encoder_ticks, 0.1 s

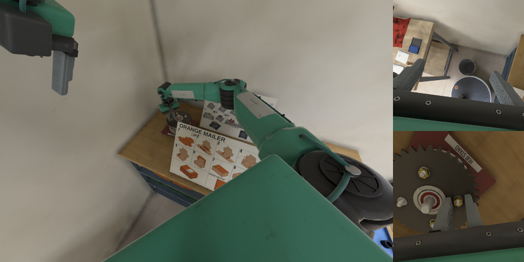R joints 80 23 -97 56 -92 76 -147, 755 -213 113, 0 -1 -100, 0 100 -1, 21. L joints 151 15 -105 106 134 -115 -66, 379 99 619, 10 59 -80, 64 -66 -40, 110. Torso joints 806. Base. Head -30 49. Camera 124 -40 714, 57 -33 -75, -50 -87 0
2958,2312,940,2680,1002,2909,378,21,3766,2222,851,3258,3567,736,1298,110,806,0,0,2048,1709,2603

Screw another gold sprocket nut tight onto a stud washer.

2958,2313,940,2681,1003,2910,375,21,3766,2222,851,3258,3567,736,1298,110,806,0,0,2048,1710,2603
